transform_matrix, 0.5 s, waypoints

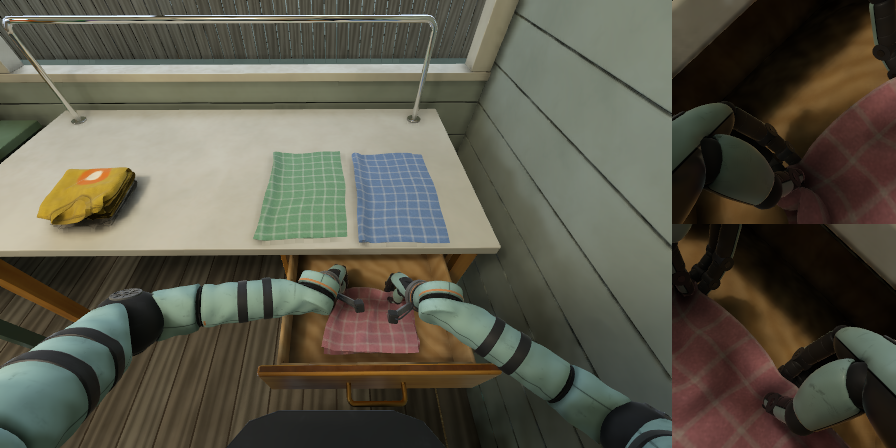R 438 -137 714, -2 17 -98, 99 12 0, 0, tips 14 36 102, 18 48 104, 4 49 104. L 458 -18 716, -2 -17 -98, -99 12 0, 0, tips 14 -37 102, 19 -48 105, 3 -45 103. Base. Head 0 43. Camera 141 -1 1363, 64 0 -77, 0 -100 0
right matrix: -0.122 0.992 -0.022 0.438 0.977 0.123 0.173 -0.137 0.174 0.000 -0.985 0.714; gripper: 0.000; thumb: 0.014 0.036 0.102; index: 0.018 0.048 0.104; middle: 0.004 0.049 0.104
left matrix: -0.121 -0.992 -0.023 0.458 -0.977 0.123 -0.174 -0.018 0.175 0.001 -0.985 0.716; gripper: 0.000; thumb: 0.014 -0.037 0.102; index: 0.019 -0.048 0.105; middle: 0.003 -0.045 0.103
base: 0.000 0.000 0.000
head: 0.000 0.751

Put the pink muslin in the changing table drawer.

right matrix: -0.131 0.991 0.028 0.444 0.977 0.124 0.174 -0.137 0.169 0.050 -0.984 0.714; gripper: 0.014; thumb: 0.012 0.026 0.105; index: 0.018 0.053 0.105; middle: 0.003 0.053 0.105
left matrix: -0.130 -0.991 0.030 0.463 -0.976 0.123 -0.181 -0.018 0.176 -0.052 -0.983 0.717; gripper: 0.011; thumb: 0.013 -0.027 0.104; index: 0.017 -0.051 0.105; middle: 0.003 -0.052 0.105
head: -0.003 0.752
